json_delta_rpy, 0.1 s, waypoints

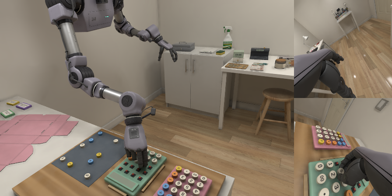R 509 -484 56, 0 0 -100, 52 -86 0, 12, tips 15 34 124, 22 63 126, 5 59 125, -12 43 57, -28 40 52. L 326 365 202, 0 0 -100, -100 0 0, 96, tips 15 12 123, 26 -105 124, 5 -106 125, -16 -106 122, -40 -102 103. Base. Camera 800 -1012 588, -39 82 -42, 91 40 -8

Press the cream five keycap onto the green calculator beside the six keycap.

{"right": {"position": {"x": -2.6, "y": 1.0, "z": -8.0}, "rotation": {"roll": 0.1, "pitch": 0.1, "yaw": -0.2}, "grip": 0.00, "thumb": {"thumb_x": 2.9, "thumb_y": 23.1, "thumb_z": -8.3}, "index": {"index_x": -1.0, "index_y": -14.0, "index_z": -4.5}, "middle": {"middle_x": 0.0, "middle_y": -9.7, "middle_z": -3.9}, "ring": {"ring_x": 0.1, "ring_y": -0.2, "ring_z": -0.7}, "little": {"little_x": 0.5, "little_y": -1.2, "little_z": 0.3}}, "left": {"position": {"x": -0.2, "y": 0.1, "z": 0.9}}, "base": {"forward": 0.1, "left": -0.1, "turn_left": 0.0}}
